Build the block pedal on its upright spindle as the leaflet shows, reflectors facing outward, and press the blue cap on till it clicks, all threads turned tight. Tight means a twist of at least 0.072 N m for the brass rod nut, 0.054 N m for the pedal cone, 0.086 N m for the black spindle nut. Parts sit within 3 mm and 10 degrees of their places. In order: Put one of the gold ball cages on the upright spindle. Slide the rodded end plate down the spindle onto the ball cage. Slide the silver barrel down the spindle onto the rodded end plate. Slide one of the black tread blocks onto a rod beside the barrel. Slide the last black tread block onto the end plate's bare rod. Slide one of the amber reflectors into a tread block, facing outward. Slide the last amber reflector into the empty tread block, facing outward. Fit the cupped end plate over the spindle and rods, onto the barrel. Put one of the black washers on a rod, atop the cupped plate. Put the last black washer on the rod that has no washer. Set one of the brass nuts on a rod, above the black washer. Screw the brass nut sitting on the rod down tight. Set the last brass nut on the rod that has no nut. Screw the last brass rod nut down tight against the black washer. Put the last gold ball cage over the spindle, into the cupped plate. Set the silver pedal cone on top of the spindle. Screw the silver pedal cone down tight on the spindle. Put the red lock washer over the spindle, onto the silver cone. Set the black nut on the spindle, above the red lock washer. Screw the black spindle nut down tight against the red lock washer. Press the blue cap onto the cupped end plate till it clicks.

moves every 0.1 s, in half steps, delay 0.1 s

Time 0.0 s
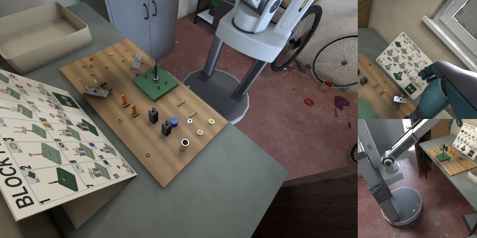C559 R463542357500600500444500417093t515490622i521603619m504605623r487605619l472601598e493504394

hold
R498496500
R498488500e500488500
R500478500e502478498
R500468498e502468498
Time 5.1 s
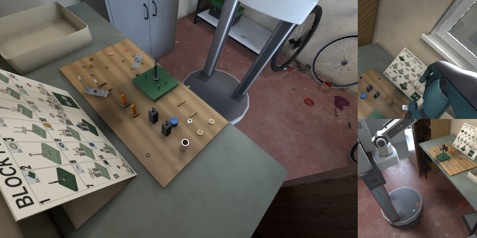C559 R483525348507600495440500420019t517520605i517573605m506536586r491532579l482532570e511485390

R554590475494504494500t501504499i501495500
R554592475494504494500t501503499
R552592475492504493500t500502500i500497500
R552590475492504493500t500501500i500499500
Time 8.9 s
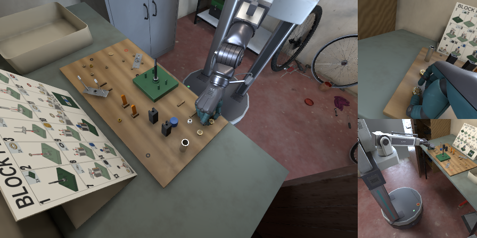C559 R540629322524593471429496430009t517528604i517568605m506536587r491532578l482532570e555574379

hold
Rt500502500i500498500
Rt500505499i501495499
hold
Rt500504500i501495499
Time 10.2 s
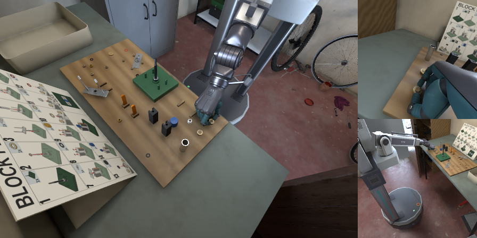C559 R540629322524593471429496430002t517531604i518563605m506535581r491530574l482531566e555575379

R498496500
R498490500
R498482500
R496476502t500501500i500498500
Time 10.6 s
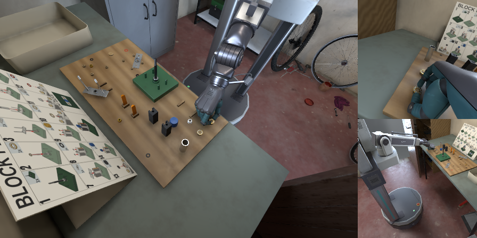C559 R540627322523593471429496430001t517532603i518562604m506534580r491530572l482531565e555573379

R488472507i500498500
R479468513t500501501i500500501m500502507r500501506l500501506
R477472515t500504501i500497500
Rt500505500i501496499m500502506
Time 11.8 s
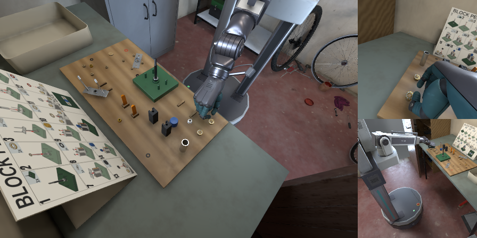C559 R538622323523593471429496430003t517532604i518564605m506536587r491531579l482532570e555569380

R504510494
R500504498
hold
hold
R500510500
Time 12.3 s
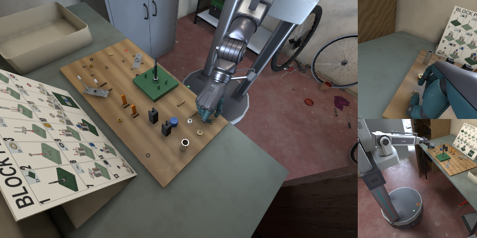C559 R540623322524593471429496430009t517528604i518568605m506536587r491531579l482532570e555570379

R500518500
R498520500
R498520500
R498518500
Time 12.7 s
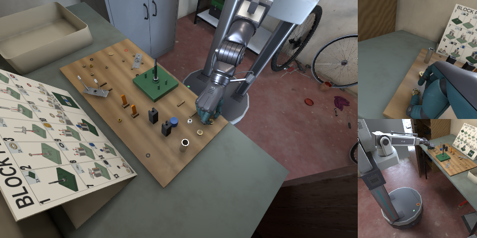C559 R540627322523593471429496430009t517528604i518568605m506536587r491531579l482532570e555573379

R498514500
hold
hold
Rt500502500i500498500
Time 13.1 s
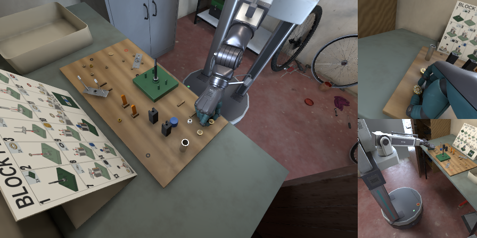C559 R540629322524593471429496430009t517528604i518568605m506536587r491531579l482532570e555575379

Rt500505500i500495499
hold
Ri500495499
Rt500498500i500499500
Rt500499499i500498499m500499498r500499497l501500499
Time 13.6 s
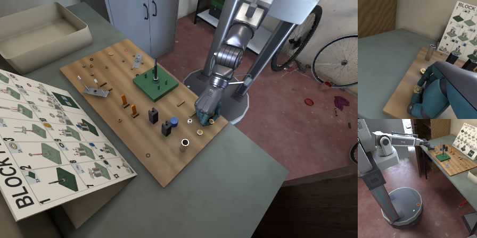C559 R540629322524593471429496430003t517531604i518564605m506536587r491531579l482532570e555575379

Ri500499499m500499496r500499496l501500497
Rt500502499i500498499m500498496
Rm500499496r500499496l501500497
Rm500499497r500499496
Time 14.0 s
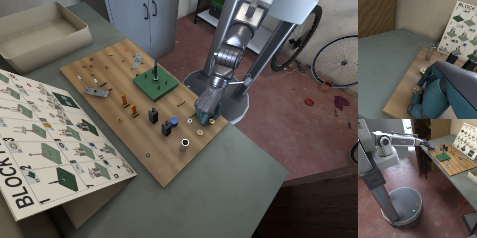C559 R540629322524593471429496430003t517531604i518563604m506535583r492530575l482532567e555575379

Rt500502500m500500497
Rr500500497
R498496500i500498499
R498490500
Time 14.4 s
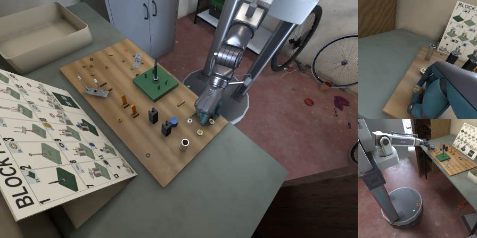C559 R540629322524593471429496430002t517531604i518563604m507534580r492530573l483532565e555574379

R496482500
R494476502
R490472507
R481468513
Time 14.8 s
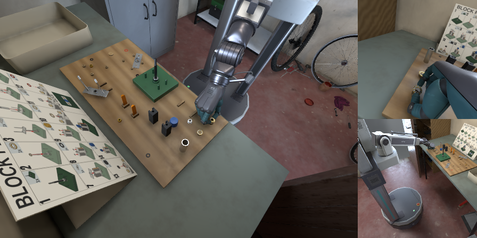C559 R539625323524593471429496430002t517531604i518563604m507534580r492530572l483532565e554570380

R471466520
R464466528
R456462531
R452460533
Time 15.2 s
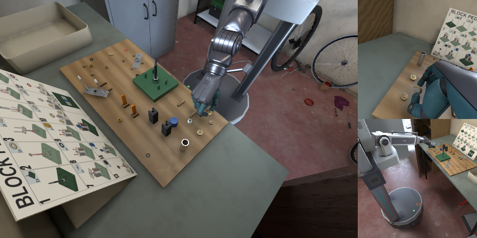C559 R533617327524593471429496430002t517531604i518563604m507534580r492530572l483532565e549564385

R446456537
R441450538
R433446540
R425442541
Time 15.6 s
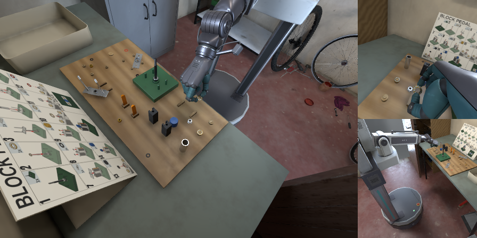C559 R522607335524593471429496430002t517531604i518563604m507534580r492530572l483532565e540555392

R423440545
R425440549
R426446557
R426456563
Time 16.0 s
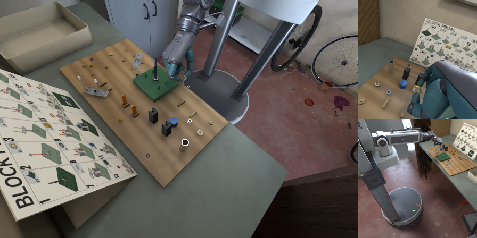C559 R506594345524593471429496430002t517531604i518563604m507534580r492530572l483532565e527545400

R427478567
R428496565
R436512554
R445520543
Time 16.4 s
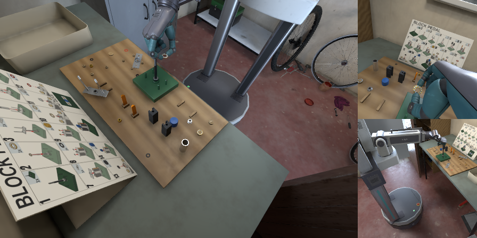C559 R491590359524592470429496430002t517531604i518563604m507534580r492530572l483532565e515544411

R462524528
R477524515
R490516505
hold
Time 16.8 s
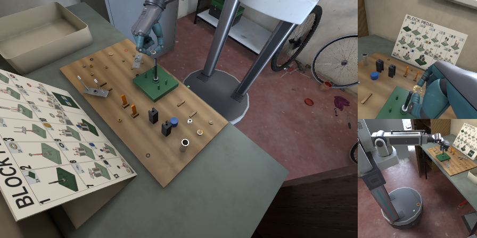C559 R484595365524592470429496430002t517531604i518563604m507534580r492530572l483532565e510547414

hold
hold
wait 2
R500502498
hold
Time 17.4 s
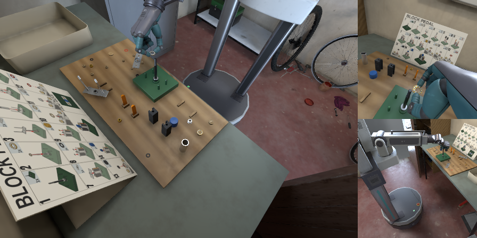C559 R484595365524593471429496430002t517531604i518563604m507534580r492530572l483532565e510547414

hold
hold
R504502494500500496500
R509504489500500494500
R511506487500498494500
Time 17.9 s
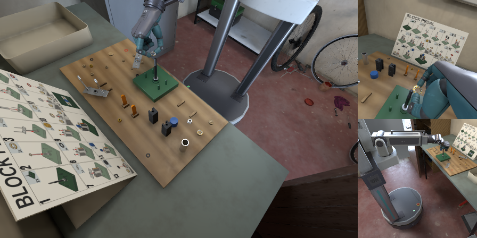C559 R485596364526592471429498430002t517531604i518563604m507534580r492530572l483532565e510548413

R511508489
R507510492500500498500
R500510498
R498510500
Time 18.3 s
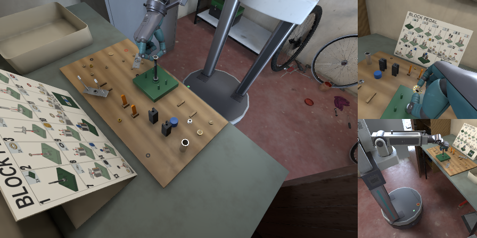C559 R487598362527592471429499430002t517531604i518563604m507534580r492530572l483532565e511549412

R498512500
R498518498
R498524498
R500524498
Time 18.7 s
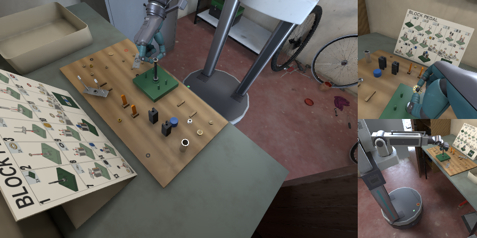C559 R487601362528592471429499430002t517531604i518563604m507534580r492530572l483532565e511552411

R500520500
R500516500
R498516500
R498516498
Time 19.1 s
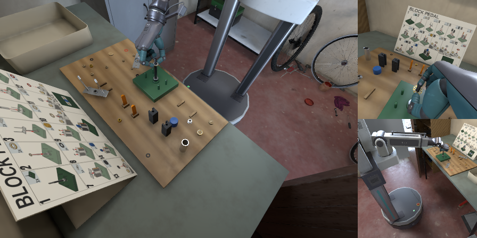C559 R487605362528592471429499430002t517531604i518563604m507534580r492530572l483532565e511555411

R498520498
R500528498
R500536500
R498538500
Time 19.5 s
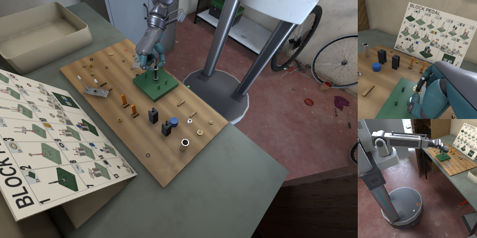C559 R487611362528592471429499430002t517531604i518563604m507534580r492530572l483532565e510560411

R498536500
R500532500
R500526498
R498518498
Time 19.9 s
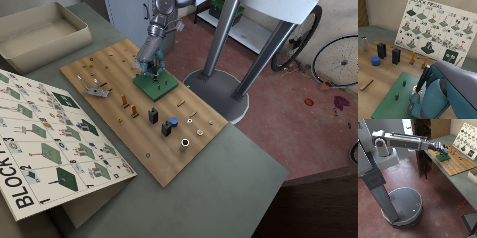C559 R487618362528592471429499430002t517531604i518563604m507534580r492530572l483532565e510566411

R498512500
hold
hold
hold
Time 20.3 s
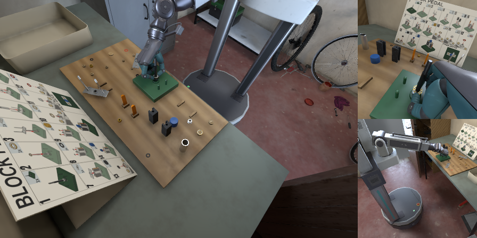C559 R487619362527592471429499430002t517531604i518563604m507534580r492530572l483532565e510567411

Rt500501499i500499500r500500499
Rt500499500i499500500r499500500l499500500
Ri500501500r500500499l499500500
Rr500500499l501500500
Rt500499500i500501500r501500500l501500500
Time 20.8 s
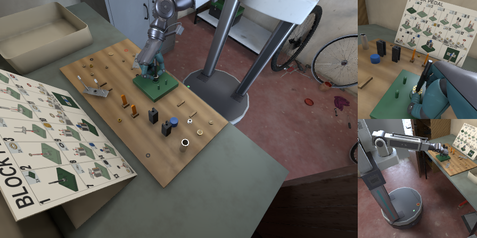C559 R487619362527592471429499430003t517531604i518564605m507534580r492530572l482531565e510567411

R498498498t500498500i500502500
R498490498
R500480500m500500501r499500501l500500501
R500466500m500501503r499501503l500501502
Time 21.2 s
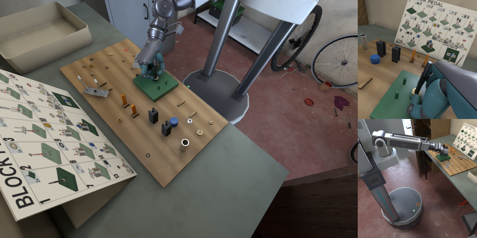C559 R487618362527592471429499430006t517529604i518566605m507534580r492530573l482531565e510565411

R498454500m500501505
R498440498r500501503l500501502
R500432498m500501503r500500502l500501502
R500428498m500501502r500500502l500500504
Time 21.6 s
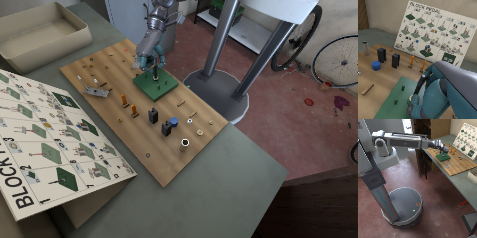C559 R487607362527592471429499430007t517529604i518566605m507535584r492531576l482532567e511555411

R498436498m500501502
R498448498l500500501
R498462498l500500501
R498478500
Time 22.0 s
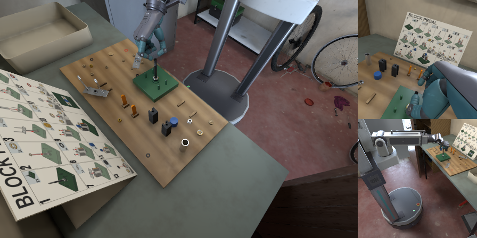C559 R487594362527592471429499430007t517529604i518566605m507536586r492531578l482532569e511545411

hold
hold
hold
Ri499502502
Rt501495506i498509510
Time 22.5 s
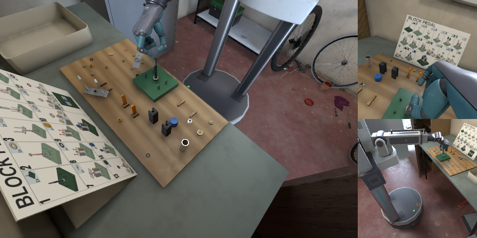C559 R487592362527592471429499430007t517529604i518566605m507536586r492531578l482532570e511545412

Rt501482515i497523515
Rt501471517i498530512
Rt497468511i500525504
Rt498477504i501514500
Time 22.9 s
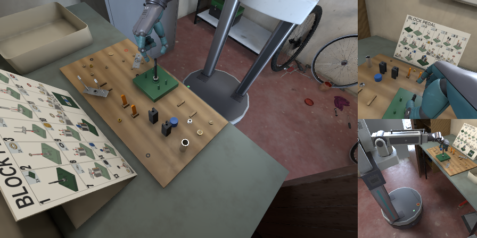C559 R487592362527592471429499430042t519507621i515592621m507536587r492531578l482532570e511545412

Rt498488500i500507498
Ri500504499
Rt499498499
R492498495502502500500t499503500i500498501
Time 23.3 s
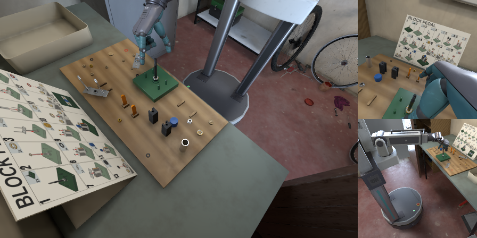C559 R487592362527592471429499430064t516491622i515603619m507536587r492531578l482532570e511545412

R478496493504506500500t499506500i500496501
R461492487506514502500
R447490485508520505500t500505500i500497501
R441490482510524507500t500504500i500499500
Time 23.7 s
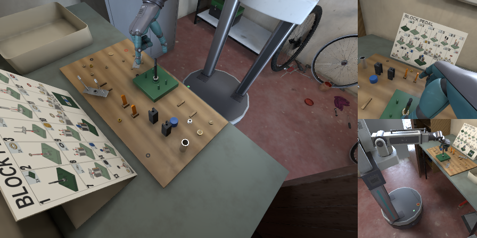C559 R481591360525593472424501435057t515496622i516599620m507536587r492531578l482532570e507542407

R437492480512528507500
R439498480514532507500i500499500
R441502480514532507500i500501500
R443504482516532505500
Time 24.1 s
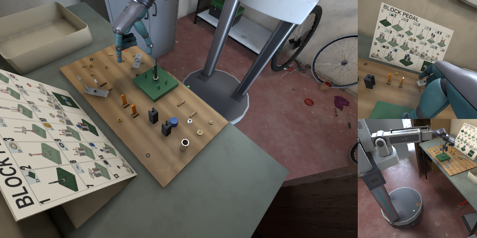C559 R468590357515596476412502452053t515499622i516598620m507536587r492531578l482532570e502540398

R445508482516532503500
R445510482516532503500i500498501
R447512483516530503500i500496501
R447512481516532501500t500503500i500498500
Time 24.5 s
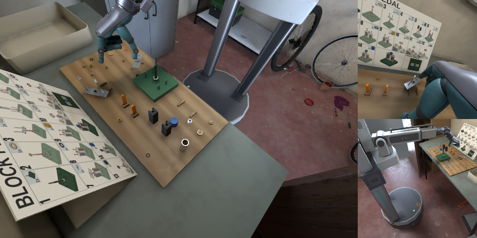C559 R456592354509598484404505474053t515499622i516598620m507536587r492531578l482532570e496540386

R445514482514532501500t500510501i500493502m500499498r500500497l501500499
R441514482514532501500t500499500i500499500m499500500r499500500l500500501
R439514480516532499500t500504500i500499500r500500499l501500500
R437516480516530497500t500494499i500502499r500500501l500500501
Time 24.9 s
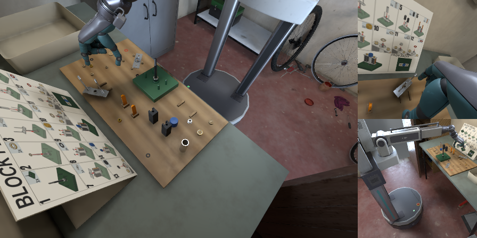C559 R444595350506600493400506498046t515503623i516594621m506536586r491531578l482532570e486541372

R437522482514528497500m500500501
R445526484510524497500i500501500
R463526488508518499500
R480520493506510500500
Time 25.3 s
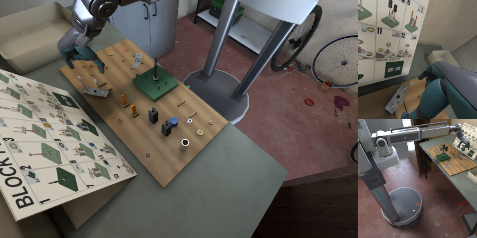C559 R432599347509600500402508517051t515499622i516596621m506536587r491531578l482532570e474545361

hold
hold
R500500500
hold
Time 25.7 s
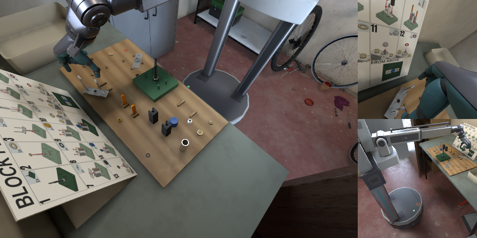C559 R431601346508600502402508520052t515499622i516595621m506536587r491531578l482532570e473546359

R500506502
R500512502500502500500
R500518502
R500524502
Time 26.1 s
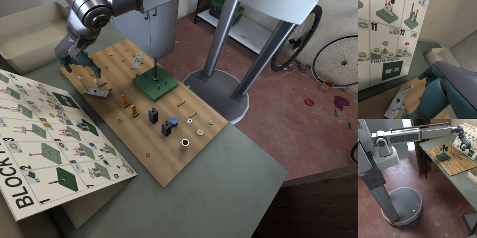C559 R431603347508600502403508521052t515499622i516595621m506536587r491531578l482532570e473548359

R500524502
R498522500
R500518500
R500514500
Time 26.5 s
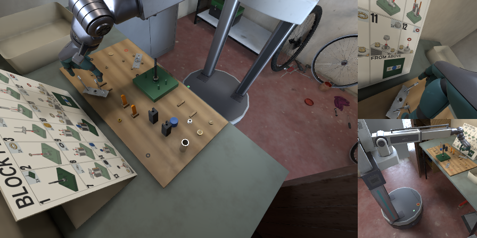C559 R430608347508600502403508521052t515499622i516595621m506536587r491531578l482532570e473552360

R500508500
hold
hold
Rt500503500i500499500
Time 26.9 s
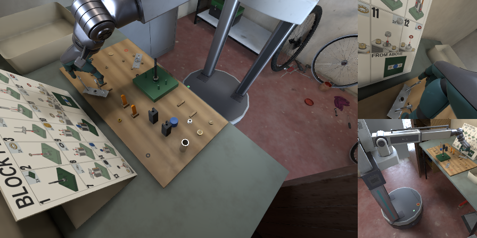C559 R431609347508600502403508521051t515499622i516595621m506536587r491531578l482532570e473553360

Rt500505500i500498500
hold
Rt500504500i500501500
Rt500504500i500503499
Ri500502500
Rt500503500i500499500
Rt500503500i500501500
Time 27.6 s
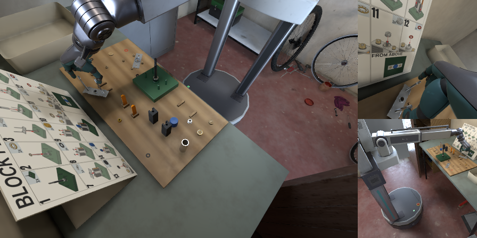C559 R431609347508600502403508521045t515506622i515596621m506536587r491531578l482532570e473553360

Ri500499500
hold
hold
Ri500501500
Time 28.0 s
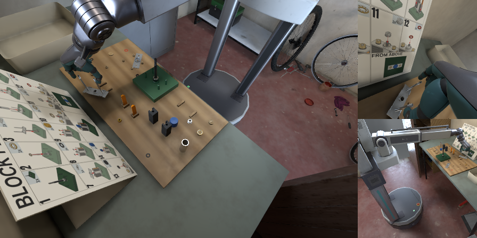C559 R431609347508600502403508521042t515508622i516595621m506536587r491531578l482532570e473553360

Ri500502500
Rt500496500i500501500
Ri500497500
Ri500496501
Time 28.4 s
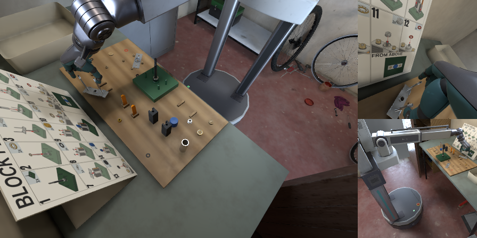C559 R431609347508600502403508521045t515506622i516596621m506536587r491531578l482532570e473553360

hold
Ri500501500
Ri500499500
Ri500496501
Rt500499500i500496500
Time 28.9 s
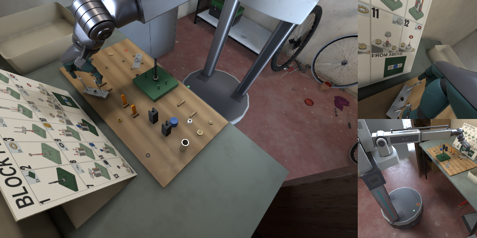C559 R431609347508600502403508521045t515504622i516593621m506536587r491531578l482532570e473553360

Ri500498500
Ri500497500
Ri500495500
Ri500497500
